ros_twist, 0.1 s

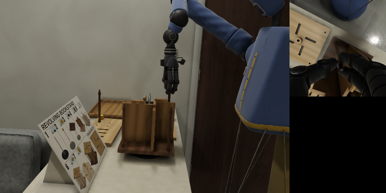R 537 64 295, -4 7 -100, -48 88 8, 0, tips 0 -12 176, 15 10 178, -15 11 178. Base. Camera 460 1403 581, 14 -96 -24, -99 -16 4

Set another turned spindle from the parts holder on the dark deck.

twist: {linear: {x: -0.007, y: 0.003, z: -0.048}, angular: {x: -0.02, y: 0.00, z: 0.03}}
gripper: {position: 0.000}
thumb: {thumb_x: 0.000, thumb_y: 0.000, thumb_z: 0.000}
index: {index_x: 0.000, index_y: 0.000, index_z: 0.000}
middle: {middle_x: 0.000, middle_y: 0.000, middle_z: 0.000}
cmd_vel: {linear: {x: 0.000, y: 0.000}, angular: {z: 0.00}}
